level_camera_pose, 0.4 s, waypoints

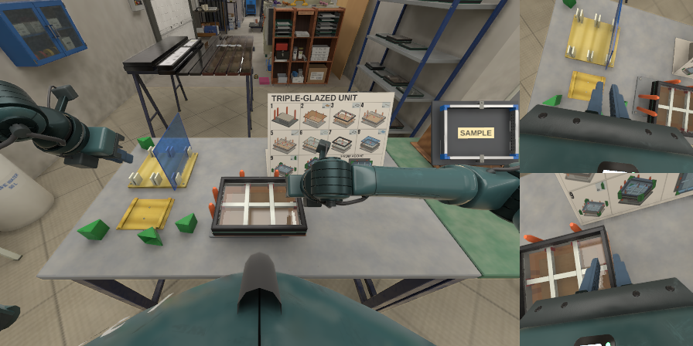R 115 396 330, -1 82 58, 100 1 0, 24. L -327 290 341, 2 84 54, 100 -1 -1, 14. Base. Head 0 45. Camera 549, 0 71 71, 100 0 0
R529599333499582558600501500024 L418573335502584554600499499014 B500500500 E500500

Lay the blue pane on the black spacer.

R563583334499584555600501500024 L420579374502567574600497501026
